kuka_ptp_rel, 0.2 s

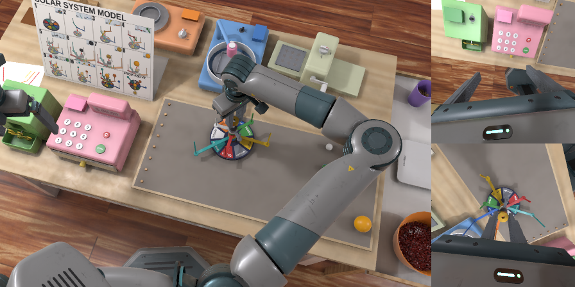R joints 105 53 -104 111 -83 84 -157, 563 -300 167, 0 1 -100, -56 83 0, 28. L joints 107 50 -82 119 -70 103 -108, 493 247 304, 0 0 -100, 0 -100 0, 128. Torso joints 634. Base. Camera 83 -232 1177, 37 -1 -93, -4 -100 -1

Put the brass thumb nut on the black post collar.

R: PTP_REL {A1 -0.76, A2 0.05, A3 -0.17, A4 0.15, A5 -0.71, A6 -0.58, A7 0.15}
R: GRIP(0.3)
